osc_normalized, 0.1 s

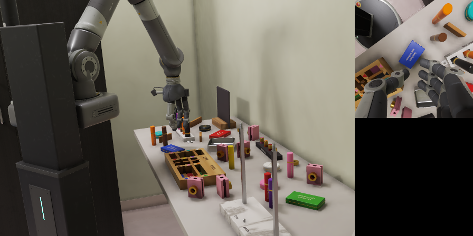R 489 -71 122, -1 0 -100, 97 25 -1, 21, tips 0 -23 176, 30 21 178, 0 21 178, -30 21 178. Base. Camera -909 -1161 593, 77 59 -24, 59 -80 -8

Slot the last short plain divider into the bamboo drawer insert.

[0.040, 0.061, 0.017, 0.007, -0.017, 0.112, 0.72, 0.000, 0.000, 0.000, 0.000, 0.000, 0.000, 0.000, 0.000, 0.000, 0.000, 0.000, 0.000, 0.000, 0.000, 0.000]
